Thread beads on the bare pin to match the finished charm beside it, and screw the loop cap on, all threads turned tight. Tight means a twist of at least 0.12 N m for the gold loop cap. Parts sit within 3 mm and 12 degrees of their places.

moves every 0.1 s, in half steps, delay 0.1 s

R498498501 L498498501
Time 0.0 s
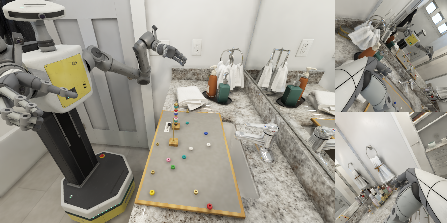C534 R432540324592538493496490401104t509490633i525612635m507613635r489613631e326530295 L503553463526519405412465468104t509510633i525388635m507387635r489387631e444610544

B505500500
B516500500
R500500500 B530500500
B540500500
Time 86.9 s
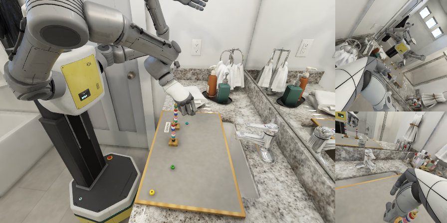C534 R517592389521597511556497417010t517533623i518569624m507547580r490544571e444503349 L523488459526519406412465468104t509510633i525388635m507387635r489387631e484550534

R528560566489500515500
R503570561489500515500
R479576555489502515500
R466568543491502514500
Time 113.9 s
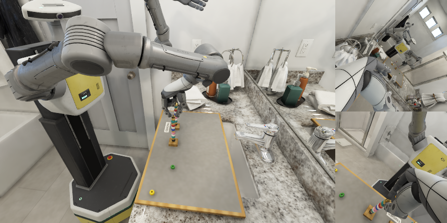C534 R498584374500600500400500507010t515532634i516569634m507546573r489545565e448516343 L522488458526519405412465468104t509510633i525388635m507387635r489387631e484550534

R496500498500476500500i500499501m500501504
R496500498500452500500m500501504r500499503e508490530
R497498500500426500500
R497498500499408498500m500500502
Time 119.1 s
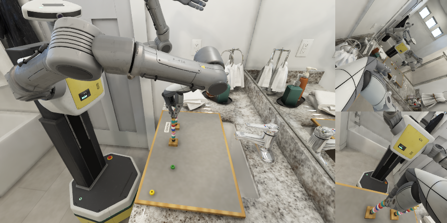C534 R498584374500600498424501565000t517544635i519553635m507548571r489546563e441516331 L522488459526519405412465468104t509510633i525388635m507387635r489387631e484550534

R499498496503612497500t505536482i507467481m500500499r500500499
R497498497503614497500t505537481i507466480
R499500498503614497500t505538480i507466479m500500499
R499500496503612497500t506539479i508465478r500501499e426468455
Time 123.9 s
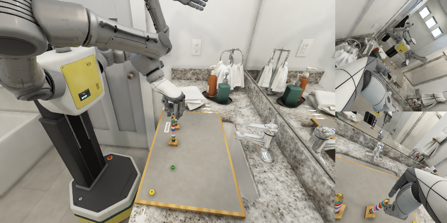C534 R498584373499600499593501463010t516532634i516569635m507547580r489543571e421503318 L522488458526519405412465468104t509510633i525388635m507387635r489387631e484550534

R499498498503410497500t501504500i501496500e459548435
R500498497504432499500i501495500
R500498500504464499500t500504500i500495500
Rt500503500i500496500
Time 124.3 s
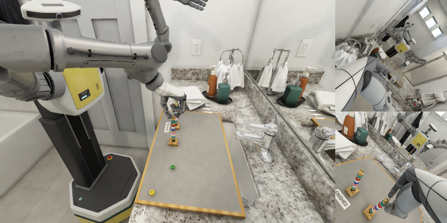C534 R498584373500600499598501521004t516536634i517565635m507547580r489543571e415511308 L522488458526519405412465468104t509510633i525388635m507387635r489387631e484550534

Rt500503500i500495500
Rt501503500i501495500
R497498500500500500500t501504500i501495500
R497498500500502500500t500502499i500497499
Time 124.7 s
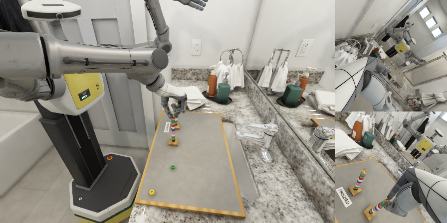C534 R498584373500600500597500522000t517539634i518560636m507547580r489543571e414511307 L522488458526519405412465468104t509510633i525388635m507387635r489387631e484550534

R497498500500506500500t502517494i503483493m500500498r500501498
R497500500500510500500t504530486i506470484m500500496r500500497
R497498500500514500500t504535482i507468480r500500497
R496496501500528500500t503528486i505474485m500500497r500500497
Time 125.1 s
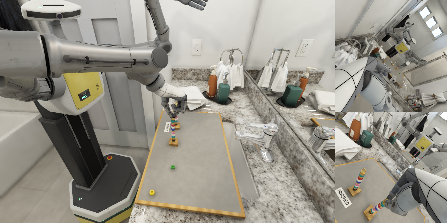C534 R499584373500600500598500518000t517543633i519554634m507547577r489544569e415510308 L522488458526519405412465468104t509510633i525388635m507387635r489387631e484550534

R494496500500546500500t502522491i504480490m500500497r500500497
R493498501500570503500t501516493i503485493m500500497r500500497
R496498501500592503500t502521491i504482491m500500497r500501497e550456573
R497498503498604501500t502524489i504478488m500500497r500501497
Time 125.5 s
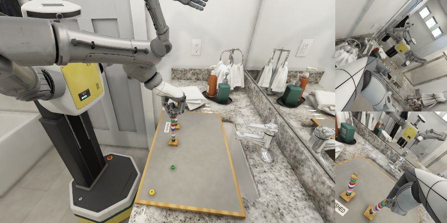C534 R498584373500600502598501479000t517543633i518555634m507547574r489544565e420503317 L522488458526519405412465468104t509510633i525388635m507387635r489387631e484550534

R497498503497608500500t503528487i505474486m500500497r500501497
R496498501498610501500t503531484i506471483m500500497e569484597
R494498500498610501500t504533482i506469481m500501497r500501498
R496498501498610501500t504533482
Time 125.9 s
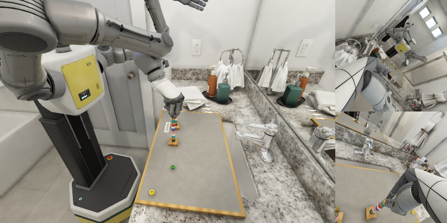C534 R498584373501600501555501417000t518544633i519554634m507547570r489545561e433499335 L522488458526519405412465468104t509510633i525388635m507387635r489387631e484550534

R496498501500610503500t504533483m500501498r500502499
R494498502500608503500t504533483
R494498502500608503500t504533483e548538549
R497500503501610502500t504533483
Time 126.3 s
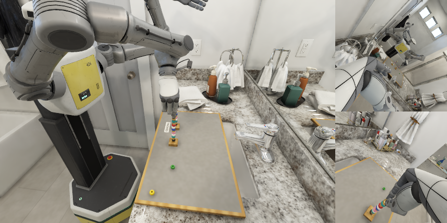C534 R498584373501600499481500402000t518544633i519555634m507549568r489547560e443504347 L522488458526519405412465468104t509510633i525388635m507387635r489387631e484550534

R497500503503610500500t504532483e535534533
R498500501503608500500t504532482
R498498501502608499500t504533482e520538501
R498500501503608500500t504533483
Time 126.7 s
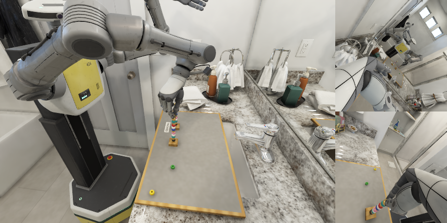C534 R497584374500600499417499444000t518544633i519555634m507549567r489547560e448511350 L522488459526519405412465468104t509510633i525388635m507387635r489387631e484550534

R500498500503608497500t504532483
R499498498503608497500t504532482
R499498498503610497500t504533482
R499498498503610497500t504533482
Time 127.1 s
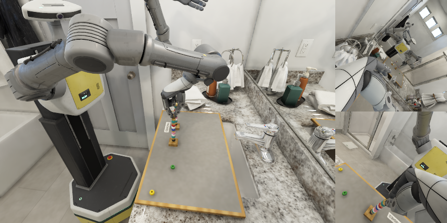C534 R498584374499600498402500518000t518544633i519555634m507549567r489547560e447517341 L522488458526519405412465468104t509510633i525388635m507387635r489387631e484550534

R499498498503608497500t504533483
R500498497503608497500t504533482
R500498497502610496500t504533482e437482425
R499498496502610496500t504533482
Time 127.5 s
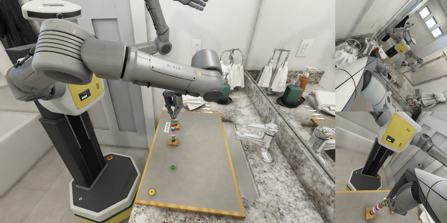C534 R498585374498600499442500582000t518544633i518555634m507549567r489547560e437515326 L522488459526519405412465468104t509510633i525388635m507387635r489387631e484550534

R499498496502610496500t504533482
R499498496502610496500t504533482e425460451
R499498496500610497500t504533482e429456464
R498498494500610497500t504533482e435464472
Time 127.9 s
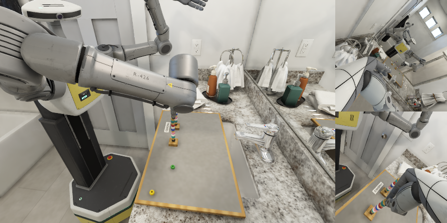C534 R498585374498600500517501599000t518544633i518555634m507549567r489547560e421507316 L522488458526519405412465468104t509510633i525388635m507387635r489387631e484550534

R498498494500608497500t503529486i506471483e448462487
R497498497500594497500t501514495i502486494e466446516
R497496500499574498500t500499500i501500500
R497496500499546498500i500501500
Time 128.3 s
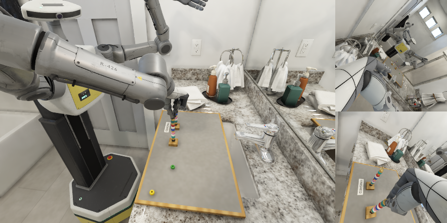C534 R498585373499600501577500564000t517543633i518555634m507549567r489547560e413496318 L522488458526519405412465468104t509510633i525388635m507387635r489387631e484550534

R498496501499520498500i500501500
R497498500t500500499i500501500
Rt500499500i500502500
Rt499495500i499507500m500500502r500499502
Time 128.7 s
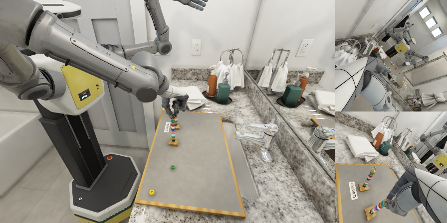C534 R498585373499600501586500552000t517541633i518557635m507549567r489547560e412492321 L522488458526519405412465468104t509510633i525388635m507387635r489387631e484550534

R497498500t498490501i498512500r500498505
Rt499493501m500499507r500499506
Ri499505501m500497507r500499506
R497498500500494500500m500499507r500499505
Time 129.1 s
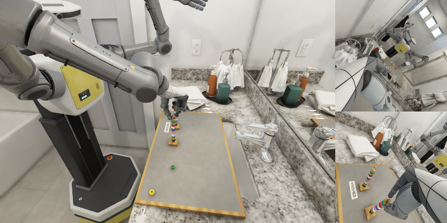C534 R498585373499600500585500552009t516533634i517568635m507548573r489545566e412492321 L522488458526519405412465468104t509510633i525388635m507387635r489387631e484550534

R497498500500472500500m500500505r500498504
R497500500500444500500m500501504r500499503
R499500498500418500500
R499500498500400500500
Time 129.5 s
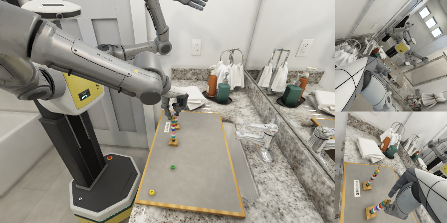C534 R498585374499600499568501573009t516533634i517569636m507547579r489544571e415504312 L522488459526519405412465468104t509510633i525388635m507387635r489387631e484550534

R499498498501390502500
R497498503501388502500
R497498505501388502500
R497500505501388502500
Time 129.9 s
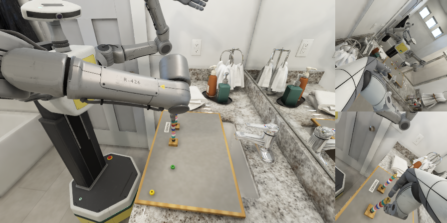C534 R498585373500600499498501600009t516533634i517569636m507547580r489544571e428519314 L522488458526519406412465468104t509510633i525388635m507387635r489387631e484550534

R495500504501388502500e583530576
R496500501498390501500
R496498501497388500500
R494498502498388501500
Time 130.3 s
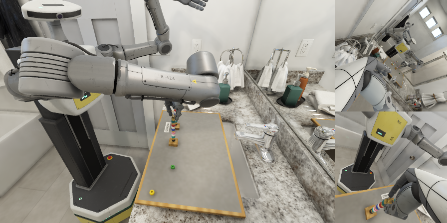C534 R498585374501600500427500568009t516533634i517569636m507547580r489544571e443523329 L522488458526519406412465468104t509510633i525388635m507387635r489387631e484550534

R494498502498388501500
R496498501496390501500e533476583
R497498500497390500500e519450582
R496496498497388500500e505440570
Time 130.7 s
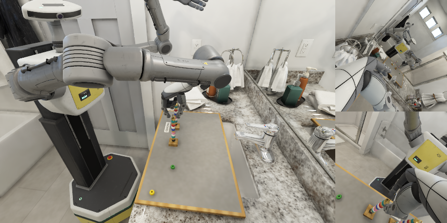C534 R498585374501600501400501496009t516533634i517569636m507547580r489544571e449518344 L522488458526519405412465468104t509510633i525388635m507387635r489387631e484550534

R495496497497388500500
R495496497497388500500
R496498495497388500500e481456511
R499498496499388498500
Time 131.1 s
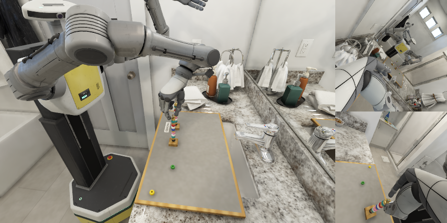C534 R497585374500600501433501426009t516533634i517569636m507547580r489544571e446508349 L522488459526519405412465468104t509510633i525388635m507387635r489387631e484550534

R497496497499390498500
R497496497499390498500
R499498498499390498500
R499498498500390500500
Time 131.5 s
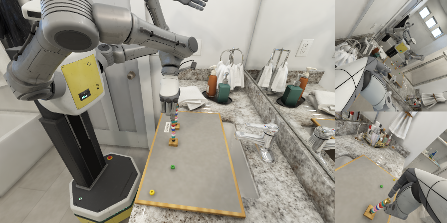C534 R498585373500600500507500400009t516533634i517569636m507547580r489544571e438500341 L522488459526519405412465468104t509510633i525388635m507387635r489387631e484550534

R499498498500390500500
R499498498502388499500
R499498498502390499500
R497498497502390499500
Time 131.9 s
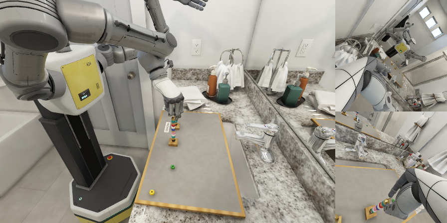C534 R498585373499600500576501435009t516533634i517569636m507547580r489544571e426501325 L522488459526519405412465468104t509510633i525388635m507387635r489387631e484550534

R497498497502390499500e439542412
R499498498503396497500t500502500i500497500
R499498498504414499500t501505500i501495500
R500498497504438499500i501494500
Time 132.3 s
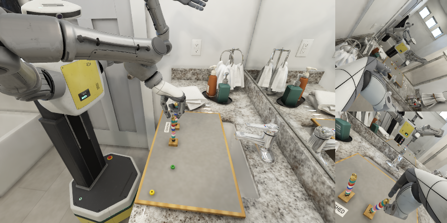C534 R498585373499600499600501506007t516534634i517567636m507547580r489544571e416510309 L522488458526519405412465468104t509510633i525388635m507387635r489387631e484550534

R502498499504468499500t501504500i501494500
Rt501504500i500495500
Ri500494500
R496498501500500500500t500504500i500494499
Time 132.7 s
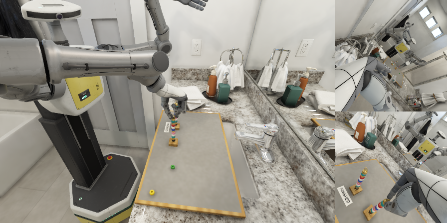C534 R499585373500600500597500526000t517539634i518560636m507547580r489544571e414514306 L522488458526519405412465468104t509510633i525388635m507387635r489387631e484550534

Rt501504500i501495499
Rt501510497i502489496r500500499
Rt503524490i505476489m500500497r500500497
R497500500500504500500t504535481i507465479
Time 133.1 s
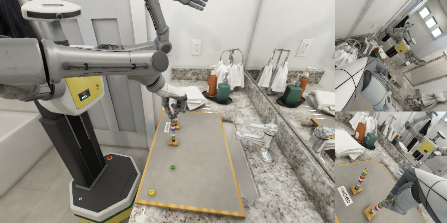C534 R498585373500600500596500526000t517542634i518555635m507547580r489544571e414514306 L522488458526519405412465468104t509510633i525388635m507387635r489387631e484550534

R497498500500508500500t504535480i507466479m500500496r500500497
R497498500500512500500t504535481i507465479m500500497r500500497
R497498500500514500500t504535481m500500497r500500497
R494498500498528501500t504535481m500500497r500500497
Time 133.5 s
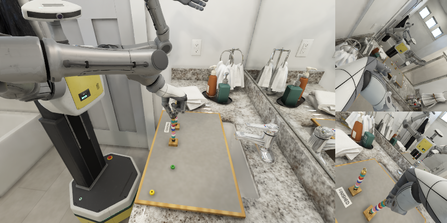C534 R499585373501600501598499520000t517543634i519553635m507547575r489544566e414512307 L522488458526519405412465468104t509510633i525388635m507387635r489387631e484550534

R494498500500548503500t505535480m500500497r500501497e522464537
R496498501500574503500t505536480m500500497r500501497
R496500501498598501500t505536480m500500497r500501497
R496500501498610501500t505536481i507467480m500500497r500501498
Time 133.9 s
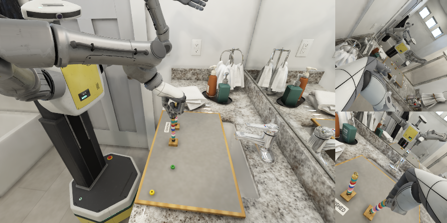C534 R498585373500600502598500480000t517543634i519553635m507547571r489545562e420504317 L522488458526519405412465468104t509510633i525388635m507387635r489387631e484550534

R496498501498612501500t505536481m500501498r500501498e571470600
R496498501497612503500t505536480m500501498r500501499
R494498502497612503500t505536480m500501499
R494500502500612503500t505536480
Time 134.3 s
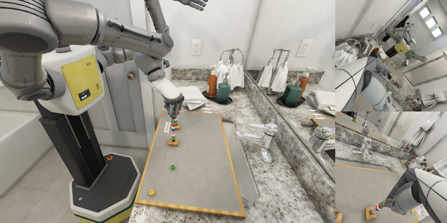C534 R498585373501600501553500415000t517543634i518553635m507548568r489546560e433500335 L522488458526519405412465468104t509510633i525388635m507387635r489387631e484550534

R494500502500612503500t505536480e559524571
R496500501500612503500t505536480
R497500503501612502500t505536480
R497500503501612502500t505536480e538534544
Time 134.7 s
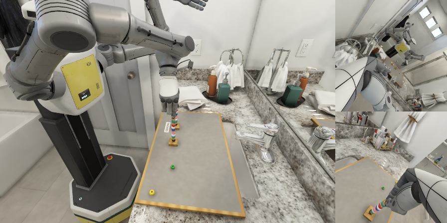C534 R498585373501600500476500403000t517543634i518553635m507549568r489546560e444505346 L522488459526519405412465468104t509510633i525388635m507387635r489387631e484550534

R497500503501612502500t505536480
R497500503502612499500t505536480e526542512
R498500501502612499500t505536480
R500500500503612500500t505536480
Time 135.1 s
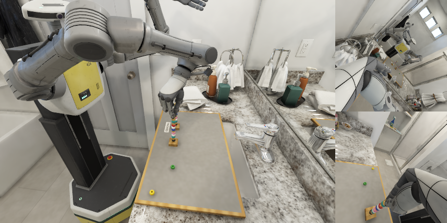C534 R497585374500600498414500450000t517543634i518553635m507549568r489546560e449512350 L522488459526519405412465468104t509510633i525388635m507387635r489387631e484550534

R499500498504610499500t505536480
R499500498503612497500t505536480e491526447
R499500498503612497500t505536480
R499500498503612497500t505536480
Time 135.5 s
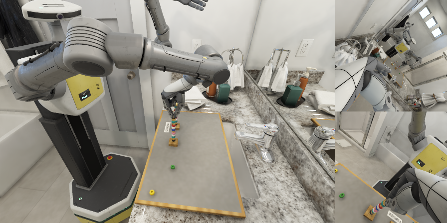C534 R498585374499600498404500527000t517543634i518553635m507549568r489546560e447517339 L522488458526519405412465468104t509510633i525388635m507387635r489387631e484550534

R500500497503612497500t505536480i507468480
R500500497503612497500t505536480
R500500497502612496500t505536480
R499500496502612496500t505536480
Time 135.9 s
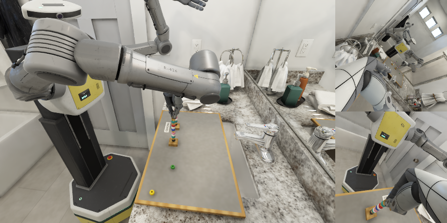C534 R498585374499600499452500588000t517543634i519553635m507549568r489546560e435515323 L522488459526519405412465468104t509510633i525388635m507387635r489387631e484550534

R499500496500612497500t505536480
R499500496500612497500t505536480
R499500496500610497500t505531484i506472484
R498500494500596497500t501514495i502488495e446462484
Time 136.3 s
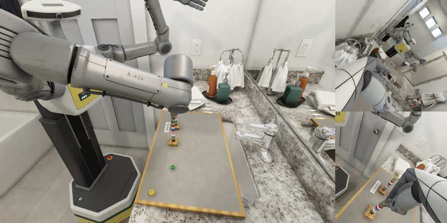C534 R498585374498600500530501595000t517543634i519553635m507549568r489546560e419506314 L522488458526519405412465468104t509510633i525388635m507387635r489387631e484550534

R496500495500576497500t500499500i500501500e465468496
R497500497499546496500
Ri500501500
Rt500500499i500501500
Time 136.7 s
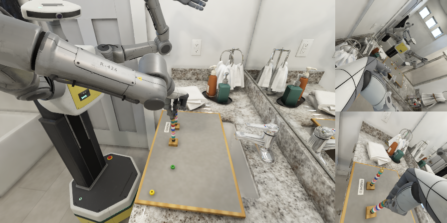C534 R498585373499600500569500572000t517541634i518554635m507549568r489546560e414500314 L522488458526519405412465468104t509510633i525388635m507387635r489387631e484550534

Rt500499500i500502500
R497498500t499495500i499508500m500500502r500499502
Rt499490500i498515500m500499505r500499506
Ri498517499m500497506r500497507
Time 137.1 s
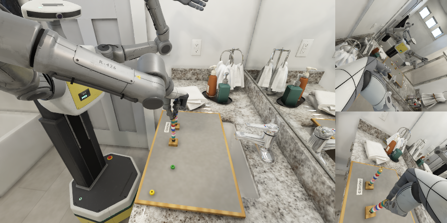C534 R498585373500600500569500572000t516537634i518559635m507548569r489545562e414500315 L522488458526519405412465468104t509510633i525388635m507387635r489387631e484550534

Rt500496500i499508500m500500505r500498507
R497498500500498500500t500500501i499501501m500501505r500499505
R498498501500480500500m500501504
R498498501500456500500t500501500
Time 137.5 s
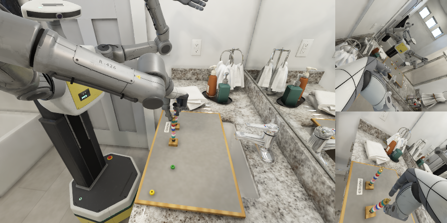C534 R498585373500600500568501573012t515531634i516571635m507548576r489543570e414502314 L522488458526519405412465468104t509510633i525388635m507387635r489387631e484550534

R497500500500426500500m500500502r500500501
R497500500500402500500i500499500m500500502
R498500501501388502500
R498500504501386502500
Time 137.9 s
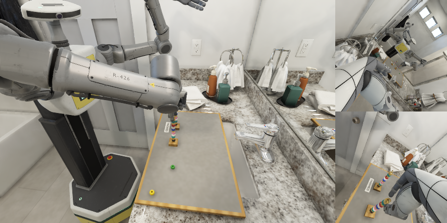C534 R498585373500600499517501598010t516532634i516569635m507547579r489543571e425515313 L522488458526519406412465468104t509510633i525388635m507387635r489387631e484550534

R497498505501386502500
R495498504498386501500
R494498502497386500500e581522589
R494498502497386500500
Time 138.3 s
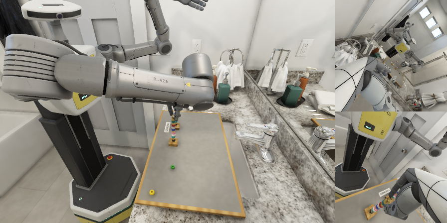C534 R498585374501600501440500580010t516532634i516569635m507547579r489543571e440522326 L522488458526519406412465468104t509510633i525388635m507387635r489387631e484550534

R496498501496386501500
R496498501496384501500
R496498501496386501500e531474581
R496498498497386500500e515452575
